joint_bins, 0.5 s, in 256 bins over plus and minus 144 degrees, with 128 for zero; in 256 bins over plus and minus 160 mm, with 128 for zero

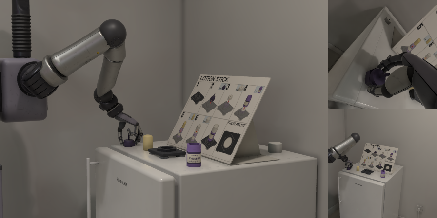R joints 134 33 29 139 -128 -61 130, 408 -124 19, 0 0 -100, 94 -33 0, 39, tips 13 11 105, 20 63 106, 5 62 106, -9 34 55. Torso joints 734. Base. Camera -403 -1760 320, 50 86 -10, 86 -51 0

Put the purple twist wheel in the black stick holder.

145 138 122 129 141 129 111 66 129 138 126 128 123 126 128 124 127 128 128 125 128 128 128 128
